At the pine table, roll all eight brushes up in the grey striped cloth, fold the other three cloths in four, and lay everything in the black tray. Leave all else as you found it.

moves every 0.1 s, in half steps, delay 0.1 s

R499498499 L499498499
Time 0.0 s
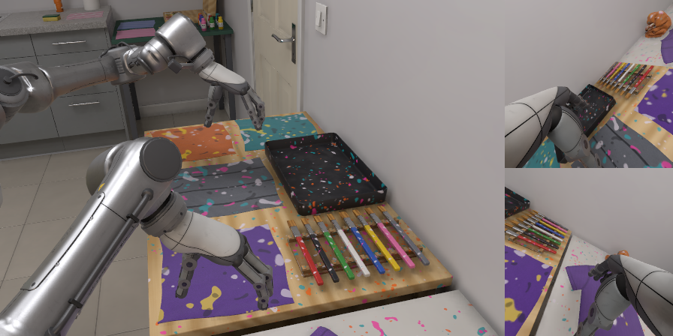C530 R482619370500600500600500492104t509490633i525612635m507613635r489613631e422589294 L482604489500600500400500508104t509510633i525388635m507387635r489387631e403584555

B502504504
B509513515
B517525529
B524536541
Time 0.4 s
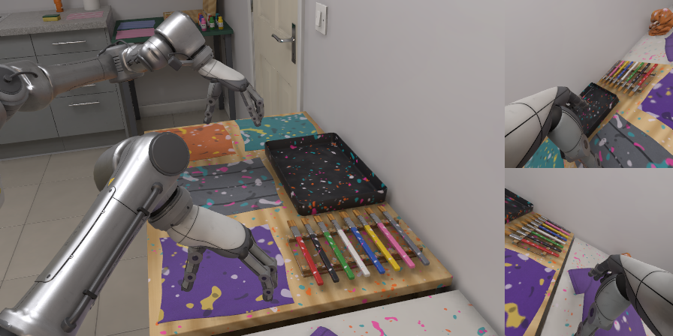C530 R485618376500600501600500495104t509490633i525612635m507613635r489613631e426589298 L482602495500600501400500505104t509510633i525388635m507387635r489387631e402585558

L503506511 B529545550
B532550556
B532551557
B530547554
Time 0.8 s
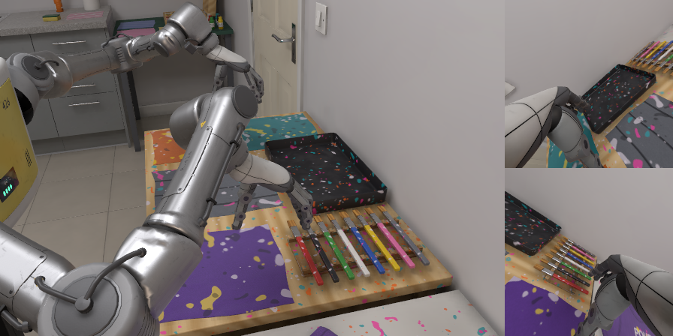C530 R503619420500600500600500510104t509490633i525612635m507613635r489613631e454589329 L482604536500600500400500490104t509510633i525388635m507387635r489387631e394585584

B526540546
B520530535
B512518521
R496498490
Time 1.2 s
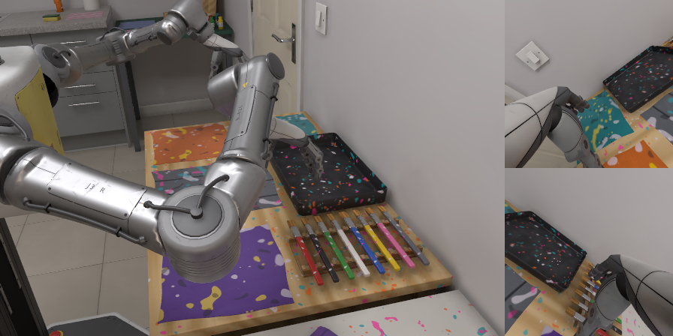C530 R512619456500600499598501522104t509490633i525612635m507613635r489613631e476589363 L477604570500600499402500478104t509510633i525388635m507387635r489387631e382584608

hold
hold
hold
hold
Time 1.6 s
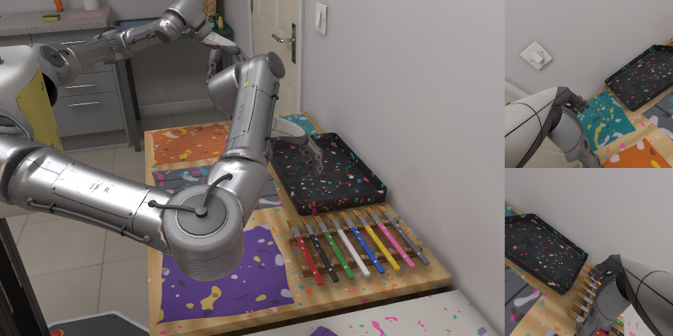C530 R511618456500600500597500522104t509490633i525612635m507613635r489613631e478589366 L476603569500600500402500478104t509510633i525388635m507387635r489387631e381584610

hold
hold
hold
hold
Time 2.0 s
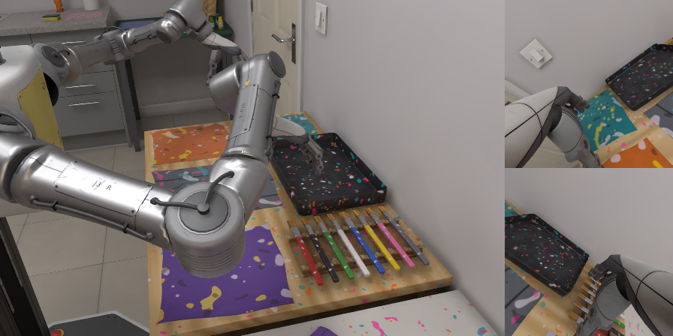C530 R512619457500600500597500522104t509490633i525612635m507613635r489613631e478589367 L476604570500600500403500478104t509510633i525388635m507387635r489387631e381584610

hold
R499500496t500501500i500499500m500499500r500499500
R499502493t501504501i500496501m500495500r500496500
R500506489t501506501i500495501r500495500
R500508486t501506500i500494500m500495500r500495500
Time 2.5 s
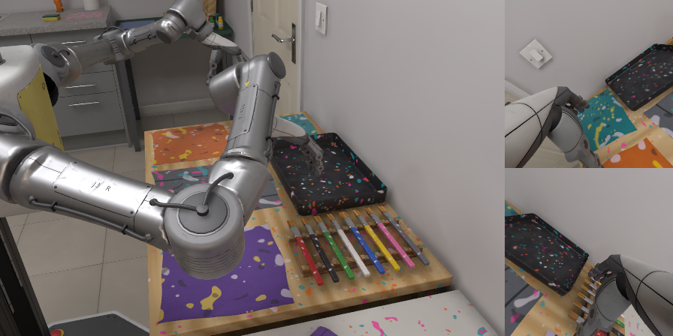C530 R512619457500600500597500522103t509492633i525610635m507611635r489612631e478589366 L476604570500600500403500478104t509510633i525388635m507387635r489387631e381584610

R502512482m500495500r500495500
R502516479t501503500i500496500m500495500r500495500
R503520475t501505500i500496500m500495500r500495500
R503520472t501506500i500495500m500495500r500495500
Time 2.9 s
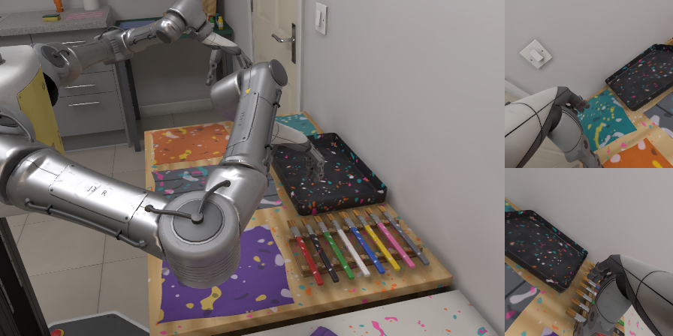C530 R513622453500600500597500522090t510498634i525604636m506604635r489605631e476590363 L476604570500600500403500478104t509510633i525388635m507387635r489387631e381584610

R504522469500502500500m500495500r500495500
R504522469t501505500i500496500m500494500r500494500
R505524468t501505500i500496500m500495500r500495500
R505526468t501505500i500494500m500494500r500494500
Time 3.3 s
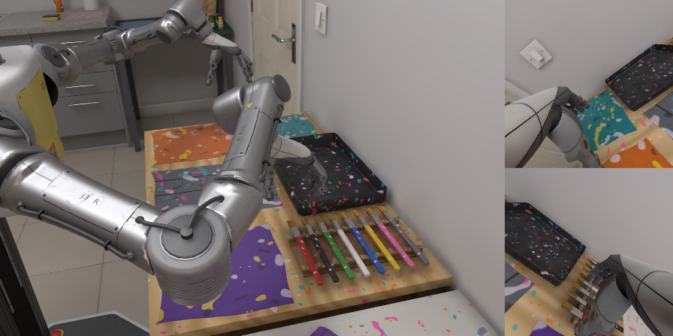C530 R514627447500600500598500522078t511504634i525599636m506598635r489599631e473592357 L476604570500600500403500478104t509510633i525388635m507387635r489387631e381584610

R505526468t501505500i500492500m500495500r500495500
R504526466t501506500i500495500m500494500r500494500
R504524469i500496500m500495500r500495500
R504522469501502499500t501505500i500495500m500494500r500494500
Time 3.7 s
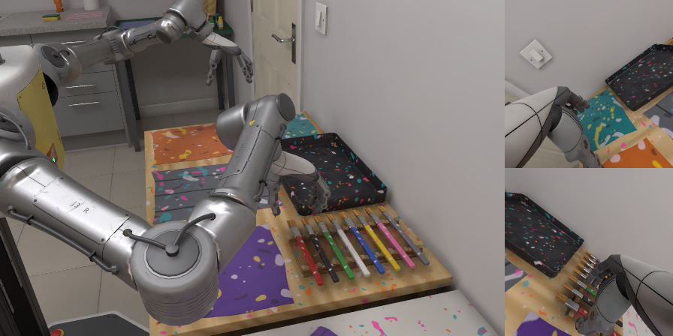C530 R515632441500600500598500522064t512511634i525590636m506591635r489592631e469594351 L476604570500600500403500478104t509510633i525388635m507387635r489387631e381584610

R505522470t501504500m500495500r500495500e482516481
R505522470t501505500i500494500m500494500r500494500
R503520475t501507501i500495500m500495500r500495500
R503516477t501509501i500494500m500494500r500494500
